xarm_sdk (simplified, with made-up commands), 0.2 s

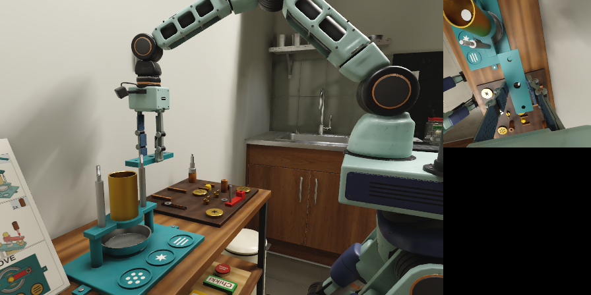R 589 160 194, 1 0 -100, 100 3 1, 43. Base. Camera 78 727 339, 45 -88 -17, -89 -46 1
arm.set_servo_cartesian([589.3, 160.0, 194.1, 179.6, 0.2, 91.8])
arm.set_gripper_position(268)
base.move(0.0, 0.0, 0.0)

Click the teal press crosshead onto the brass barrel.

arm.set_servo_cartesian([572.8, 203.8, 217.1, 179.7, 0.1, 91.8])
arm.set_gripper_position(208)
base.move(0.0, 0.2, 0.0)
